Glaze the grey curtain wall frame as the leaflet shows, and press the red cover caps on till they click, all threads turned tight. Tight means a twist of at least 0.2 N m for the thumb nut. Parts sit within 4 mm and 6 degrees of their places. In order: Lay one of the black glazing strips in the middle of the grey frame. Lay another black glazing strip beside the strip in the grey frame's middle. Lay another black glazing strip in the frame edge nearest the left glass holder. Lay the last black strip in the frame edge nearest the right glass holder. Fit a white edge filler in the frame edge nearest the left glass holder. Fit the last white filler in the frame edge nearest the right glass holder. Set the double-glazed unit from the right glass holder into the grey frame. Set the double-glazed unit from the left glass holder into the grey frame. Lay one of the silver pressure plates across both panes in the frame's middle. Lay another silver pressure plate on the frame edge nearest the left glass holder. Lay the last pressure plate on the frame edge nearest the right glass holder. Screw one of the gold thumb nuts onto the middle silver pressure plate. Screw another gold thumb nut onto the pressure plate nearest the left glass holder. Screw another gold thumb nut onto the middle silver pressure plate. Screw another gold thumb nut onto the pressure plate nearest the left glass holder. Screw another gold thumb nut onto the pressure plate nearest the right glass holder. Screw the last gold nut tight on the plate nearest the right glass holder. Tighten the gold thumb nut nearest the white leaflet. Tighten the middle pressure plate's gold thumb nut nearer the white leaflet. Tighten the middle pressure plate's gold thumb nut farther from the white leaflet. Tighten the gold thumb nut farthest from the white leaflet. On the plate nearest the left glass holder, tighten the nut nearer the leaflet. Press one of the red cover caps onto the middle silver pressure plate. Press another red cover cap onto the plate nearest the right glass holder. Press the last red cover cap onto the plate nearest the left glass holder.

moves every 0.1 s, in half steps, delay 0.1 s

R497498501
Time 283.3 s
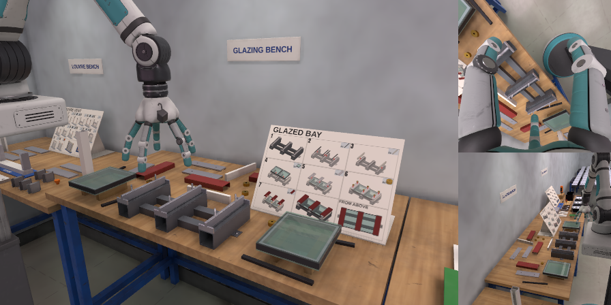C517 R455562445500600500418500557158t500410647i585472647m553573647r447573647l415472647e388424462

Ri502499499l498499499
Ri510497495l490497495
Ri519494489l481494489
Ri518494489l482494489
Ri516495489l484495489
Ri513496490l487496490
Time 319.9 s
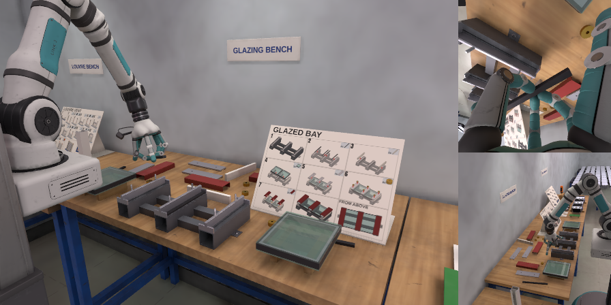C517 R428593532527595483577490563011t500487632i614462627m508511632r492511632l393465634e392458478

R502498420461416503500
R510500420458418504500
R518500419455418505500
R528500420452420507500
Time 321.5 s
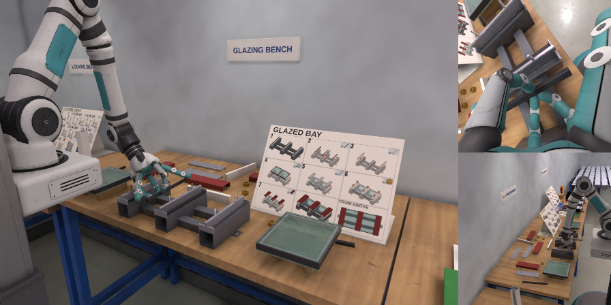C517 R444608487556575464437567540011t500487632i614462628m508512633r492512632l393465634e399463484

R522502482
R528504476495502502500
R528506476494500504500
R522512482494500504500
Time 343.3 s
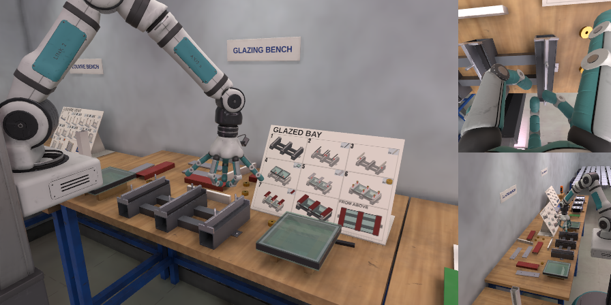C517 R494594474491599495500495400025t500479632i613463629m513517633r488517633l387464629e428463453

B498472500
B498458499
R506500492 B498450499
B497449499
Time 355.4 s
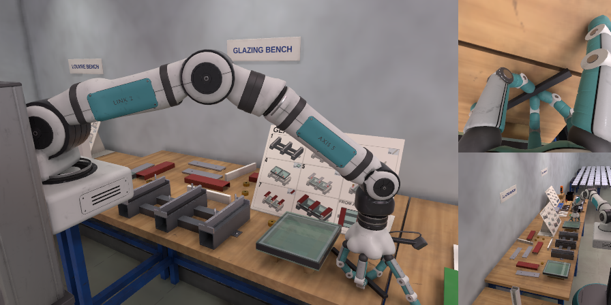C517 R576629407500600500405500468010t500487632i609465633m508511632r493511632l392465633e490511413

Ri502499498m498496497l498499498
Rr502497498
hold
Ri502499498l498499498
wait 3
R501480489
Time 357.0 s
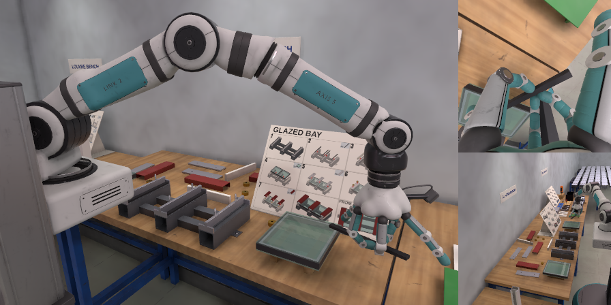C517 R576599401504600497422501438010t500487632i613463628m508511632r493511632l387463629e482493412

R432452542487408496500
R428472547486408497500
R429482545483410498500
R430488543480410499500
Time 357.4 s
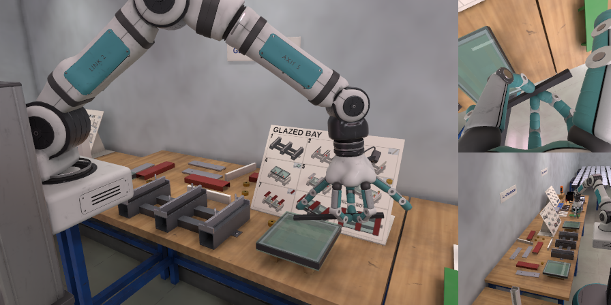C517 R564588409512599492478495403010t500487632i613463628m508511632r493511632l387463629e469474417

R432492542478410500500
R434496543478412500500
R435496541477412502500
R436498540473412505500
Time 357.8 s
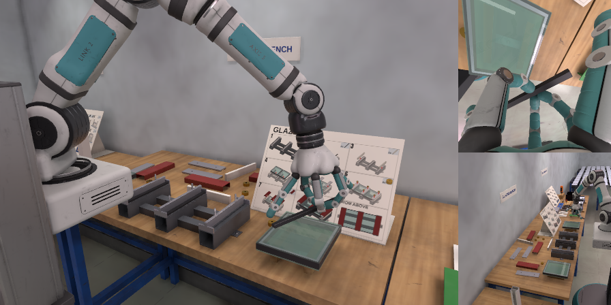C517 R550587419520597487542480412010t500487632i613463628m508511632r493511632l387463629e457464422

R438498539473412505500
R438498539471414506500
R438498539468414506500
R438500539467416508500
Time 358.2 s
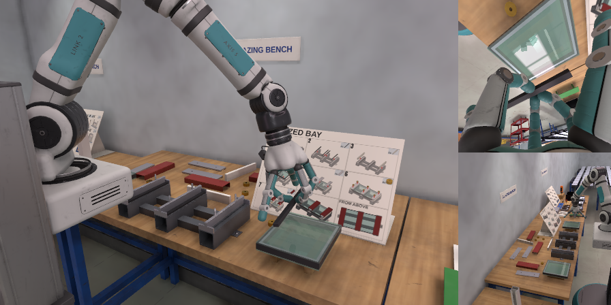C517 R537587427527595482587468462010t500487632i613463628m508511632r493511632l387463629e446458426

R438500539467416508500
R438500539464418509500
R438498539463418511500
R438500539461418512500
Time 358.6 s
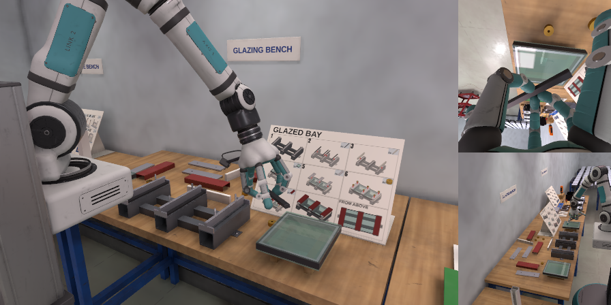C517 R524587436535591478592472529010t500487632i613463628m508511632r493511632l387463629e437454429

R438500539460420514500
R438500539457422515500
R436500540457422515500
R435500541454422515500
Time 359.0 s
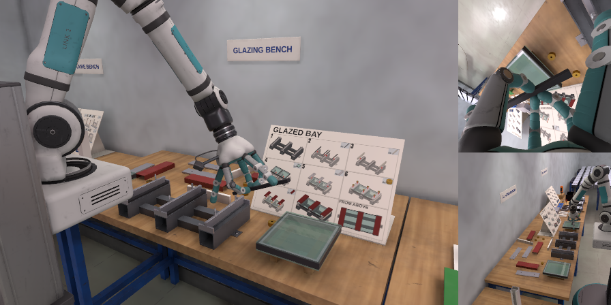C517 R511587444541587473559498581010t500487632i613463628m508511632r493511632l387463629e430452432

R432502542454424517500
R430506546454424517500
R428510547451426518500
R425518548448426519500
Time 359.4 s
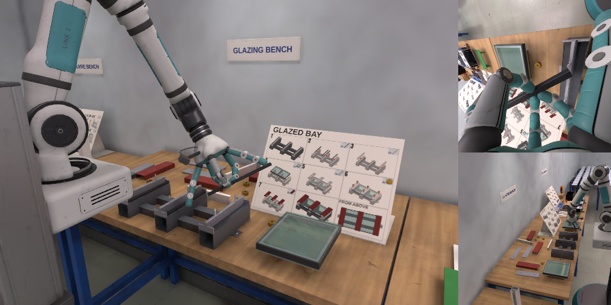C517 R497587454548582469504533594010t500487632i613463628m508511632r493511632l387463629e424451436

R425530548447428521500
R441556538450434520500
R463580524455442518500
R484580510468458515500
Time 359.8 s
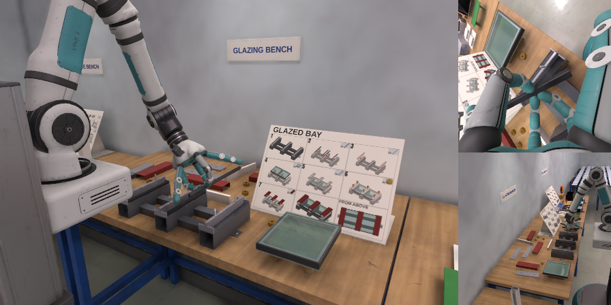C517 R482594464554576465453562563010t500487632i613463628m508511632r493511632l387463629e424454449

R496562500480476508500
R500532496492490503500
R500510496499498502500
R499498497
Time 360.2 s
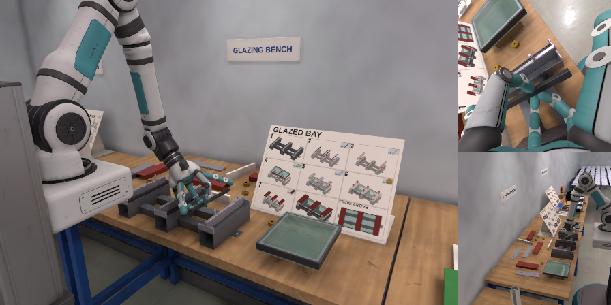C517 R480608465557574464438568539010t500487632i613463628m508511632r493511633l387463629e430463463

hold
R502498496
R512500490500498500500
R520502481497498501500
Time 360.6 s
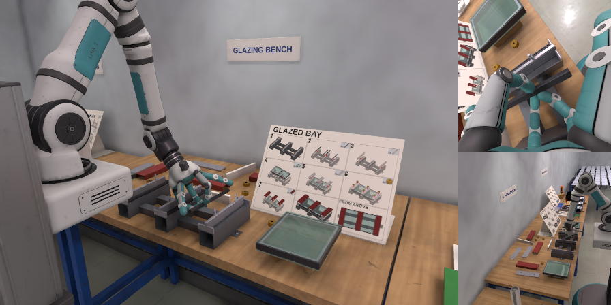C517 R480608465556574464437567540010t500487632i613463628m508511632r493511633l387463629e430463463

R526504475496498503500
R526506475496498504500
R520512478496498503500
R512516488497498501500
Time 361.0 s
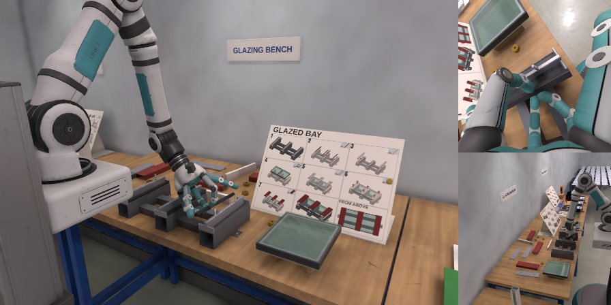C517 R485609461555575463435567537010t500487632i613463628m508511632r493511633l387463629e434464462

R510512498
R508504506
R504502506503500499500
R501502503504500497500
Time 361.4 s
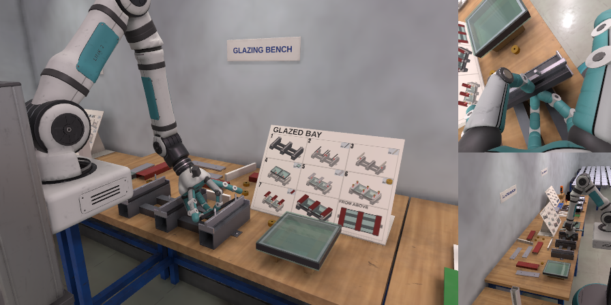C517 R487611460555574462435567536010t500487632i613463628m508511632r493511632l387463629e437466463

R500506500506500496500
R500508500509500495500
R501508498509500495500
R501506498506500496500
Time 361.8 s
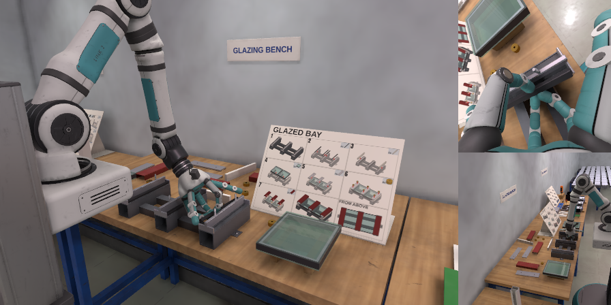C517 R487613460557574465436567539010t500487632i613463628m508511632r493511632l387463629e438467464

R500504500
hold
hold
R501498498
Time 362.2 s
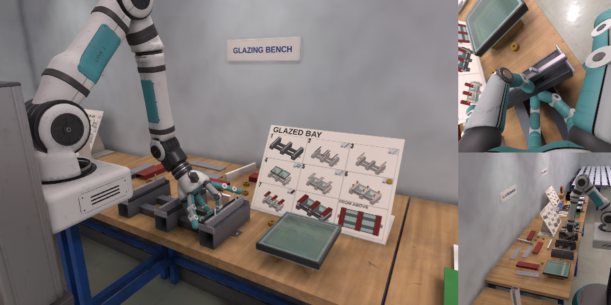C517 R487614460558574467437567540010t500487632i613463628m508511632r493511632l387463629e438467465

Rt500503498m498497498r501497498l499500499
Rt500501499m499499499r500499499
R503500499t500499500m501500500r500501500l500500501
Rm501501500
Rt500499500r499501500l501500501
Rt500498500m500501500l501500500
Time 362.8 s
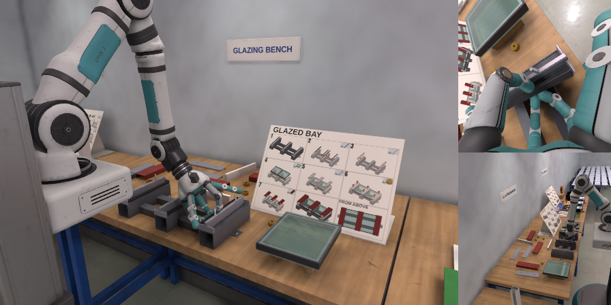C517 R487614461558574467437567540012t500486632i613463628m509512633r493512633l386463628e439468465

R500498496t500496500m502503500r497503500l498499498
R499492497499502506500t500493501m503505500r496505500
R498484499502504514500t500492501r496504500
R504478496510504521500t500495501l499500499
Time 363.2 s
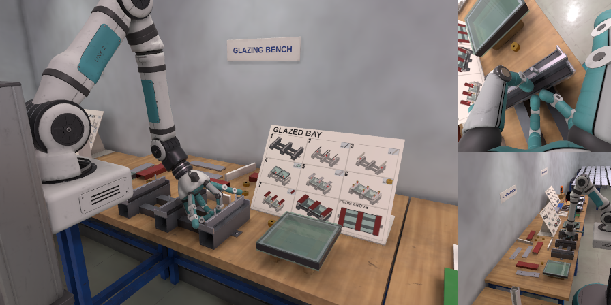C517 R487613461557575467437566540018t500482632i613463628m510514632r491514632l388463630e438467464

R512478488514502525500t500499500i500500501m501501500
R519494485517500529500t500502500
R519510485519500529500
R517512488516500526500
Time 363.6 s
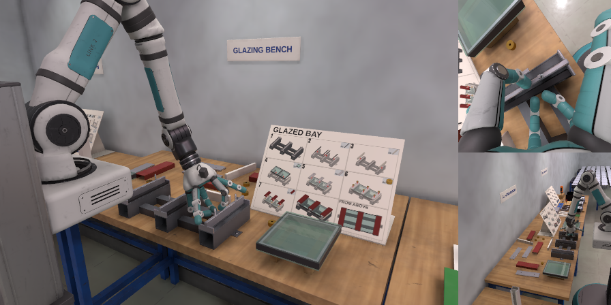C517 R489611459542587473427550547026t500478632i613463628m512517632r488517633l387463629e438460452

R512502493513500520500
R508494493510500516500
R508490493508500511500
R507498495505500507500
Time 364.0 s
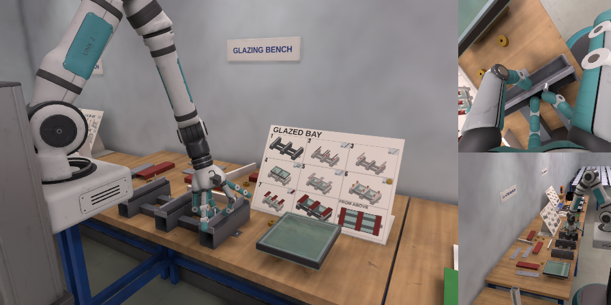C517 R491612458527595482420533551024t500480632i613463629m512517632r488517632l387463629e441459445

R504508497
R501508498
hold
hold
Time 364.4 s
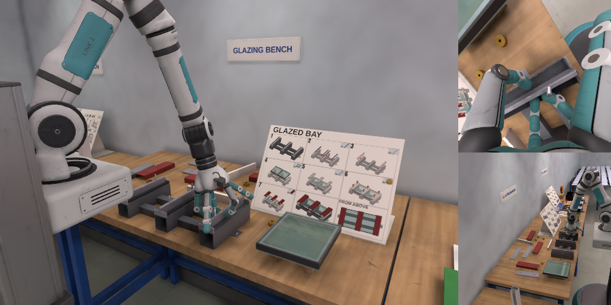C517 R492613458524596484419529552024t500480632i613463629m512516632r489516632l387463629e442460444

Rr499501501
Rm500501501
R496486498t500498500m501502501r498502501
R496462500
R499446520503508499500
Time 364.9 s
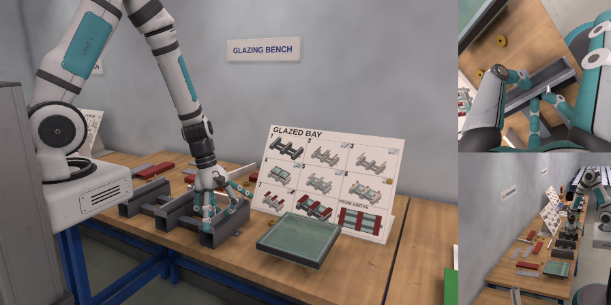C517 R492611457524596484419529552026t500479632i613463629m512517633r487517633l387463629e442459444

R503442553509522500500
R507456586513540500500
R510478610517554502500
R507494622521566503500
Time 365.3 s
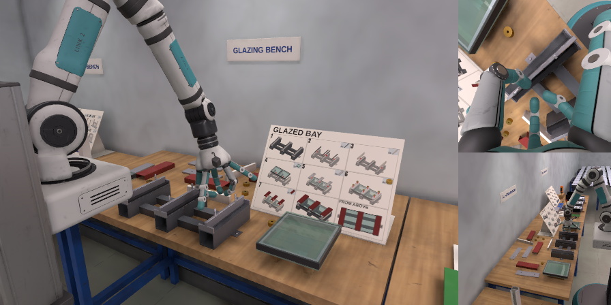C517 R493600471522597486433525570029t500478632i613463629m513518633r487518633l387463629e434455442

R499498624521574503500
R483498621521578503500
R463498616521580506500
R447500608519580507500
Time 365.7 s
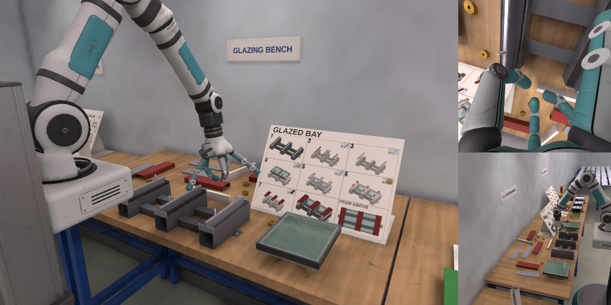C517 R490600498513599491480512597029t500478632i613463629m513518633r487518633l387463629e437461453

R433502601516578508500
R428514592513570509500
R432534580512562508500
R448550559508548506500
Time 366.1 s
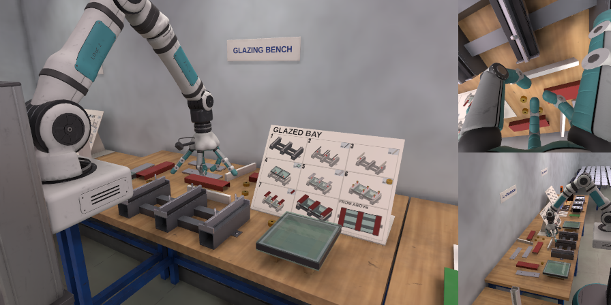C517 R476602520504600497533502594029t500478632i613463629m513518633r487518633l387463629e435465462

R471558532506532505500
R490546511504518504500
hold
R502502496
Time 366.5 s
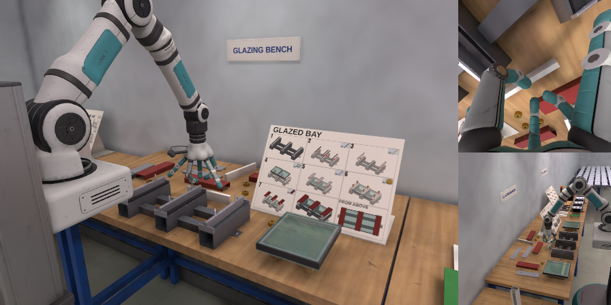C517 R470613527500600499553501585029t500478632i613463629m513518633r487518633l387463629e436471471

R500498496500500500500
hold
hold
R499518497
R498538495
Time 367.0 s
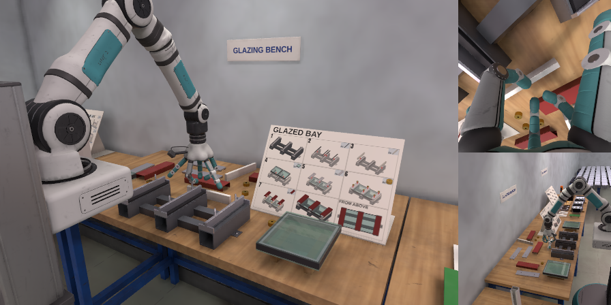C517 R470613527500600499553501585029t500478632i613463629m513518633r487518633l387463629e437471471

R498546495
R499538497503502499500
R499522497
R499506497500500500500
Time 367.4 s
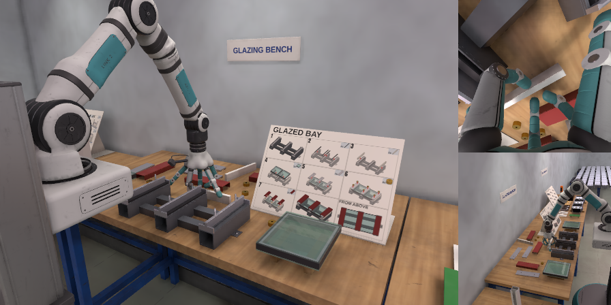C517 R470621526500600500553500585029t500478632i613463629m513518633r487518633l387463629e439476475

R501498498
hold
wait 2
R502500496
R503500495
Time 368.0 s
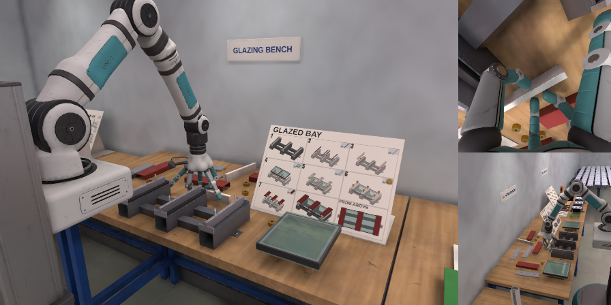C517 R470623526500600500553500585029t500478632i613463629m513518633r487518633l387463629e439477476

hold
hold
hold
R501500498t500504500m498497499r503497499
Rt500505500m497495499r503496499
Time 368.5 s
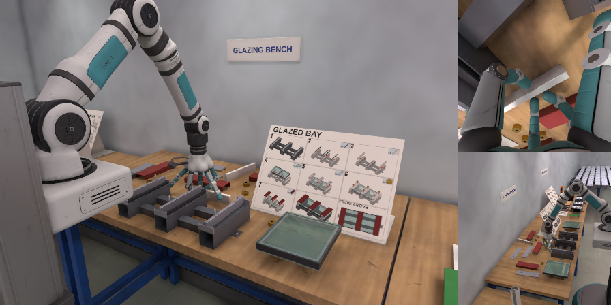C517 R470623526500600500553500585029t500478632i613463629m513518633r487518633l387463629e439477476

R501500498m497496500r503496500
Rt500505500m497496500r503496500
Rt500504500m497496500r503496500
Rt500505500m497496500r503496500
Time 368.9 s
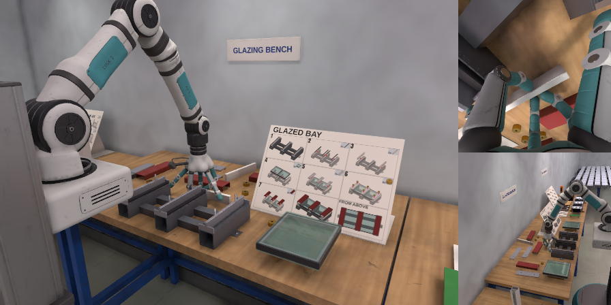C517 R470623526500600500553500585017t500484632i613463629m510513633r490514633l387463629e440477476

Rt500505500m497496500r503496500
Rt500499500m500499500r503496500
Rt500501498m499498498r501499498l501500501
Rt500503496i497501503m498497496r501497496l504501503
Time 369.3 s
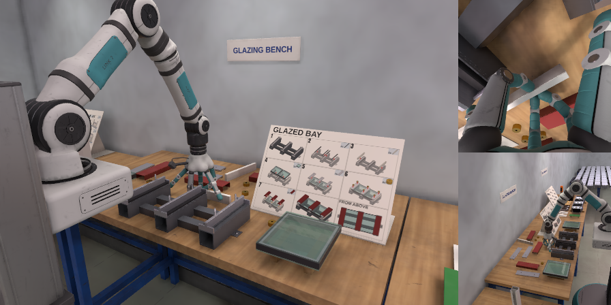C517 R470623526500600500553500585012t500485633i613463629m508511633r493511634l387463629e440477476

Rt500507495i494502505m497496496r502497495l506502505
Rt500506496i494502505r502496497l506502505
Rt500505497i502500498l498500498
Ri502500498l498500498
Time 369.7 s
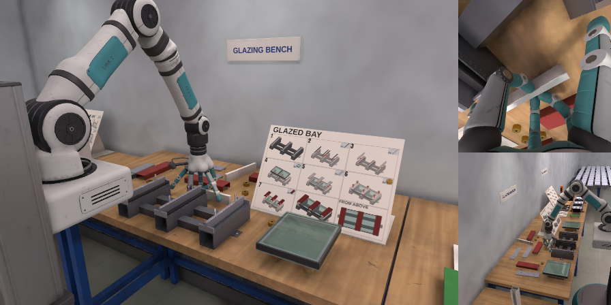C517 R470623526500600500553500585010t500487632i607465634m507511632r493511632l393465634e440477476

Rl498500498
Ri502499498l498499498
hold
Rl498499498
Ri502499498
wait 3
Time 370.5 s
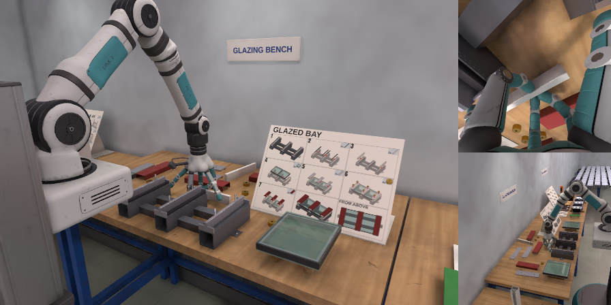C517 R470623526500600500553500585010t500487632i613463629m507511632r493511632l389464630e440477476

R499476497
R499450497
R498420499
R491406505500498500500
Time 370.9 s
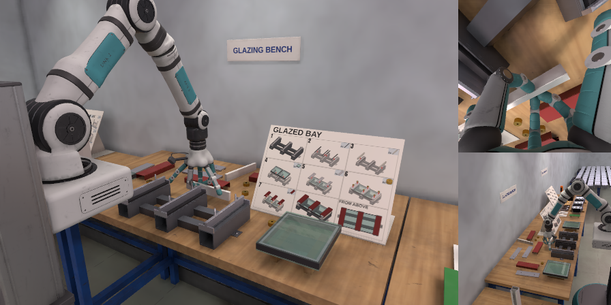C517 R470616526500600500553500585010t500487632i613463629m507511632r493511632l388464630e438474473

R466414528498488499500
R438436550499474497500
R420464568497462496500
R413482573496454496500
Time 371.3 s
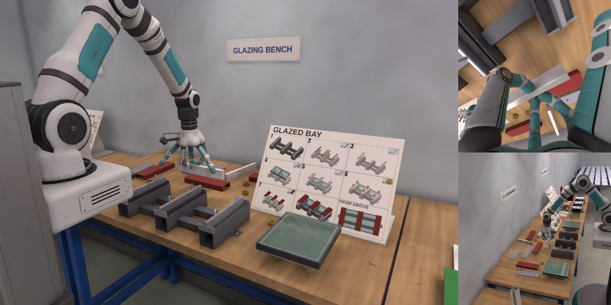C517 R461600534502600500542500591010t500487632i613463629m507511632r493511632l388464630e430466468

R409494571495446497500
R406496565495442497500
R400498549493438496500
R395498526493436496500
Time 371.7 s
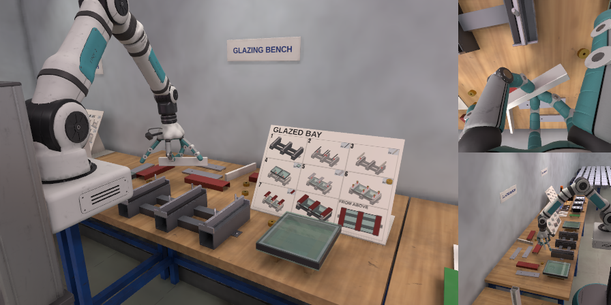C517 R441599549506600496503504600010t500487632i613463629m507511632r493511632l388464630e420469475

R403498479492436498500
R418498435492436498500
R440496404491438500500
R460498391489440499500
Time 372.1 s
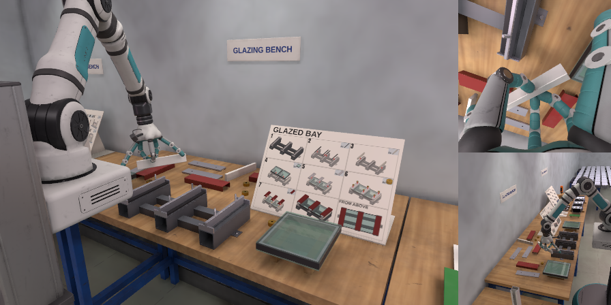C517 R422599542511599494456510589010t500487632i613463629m507511632r493511632l388464630e410467475

R472498386489444499500
R473500387489450499500
R476502390491458500500
R479508398493466501500
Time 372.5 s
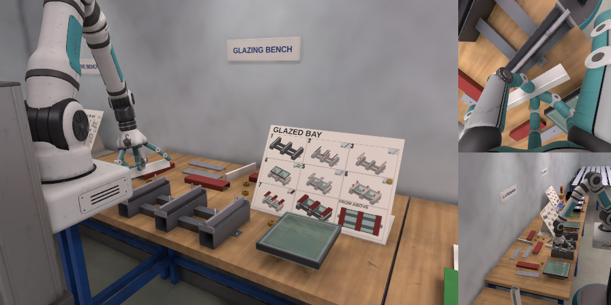C517 R415600518515599491425517564010t500487632i613463629m507511632r493511632l388464630e406458462

R485520430495480502500
R493532465496492500500
R499524488
hold
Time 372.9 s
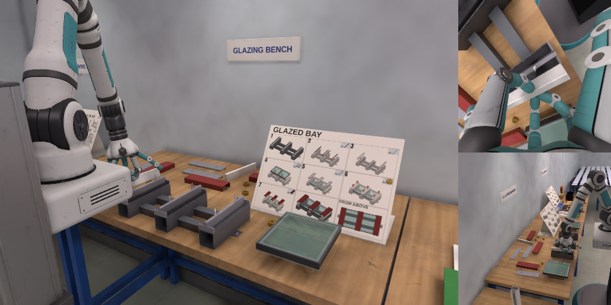C517 R412605506516598490417519553010t500487632i613463629m507511632r493511632l388464630e404456458

hold
R501498498502500501500
hold
hold
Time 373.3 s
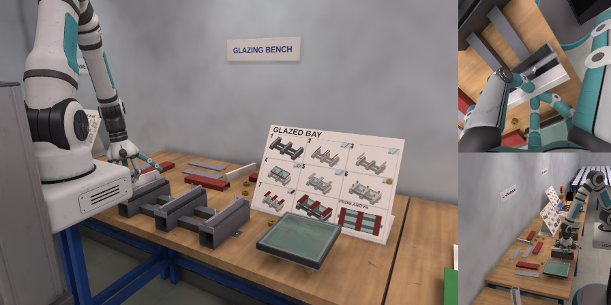C517 R412605506515598490417518553010t500487632i613463629m507511632r493511632l388464630e404457459

R506506492497498505500
R512512488496498512500
R513510495
R510504503501500503500
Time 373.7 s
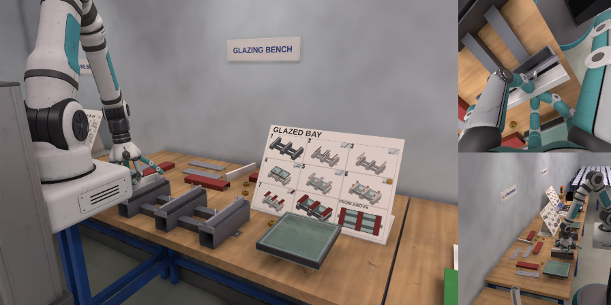C517 R414607505510599489416515552010t500487632i613463629m507511632r493511632l388464630e406457460

R504502504503498499500
R501504498506500496500
R499508497507500495500
R499510497507500495500
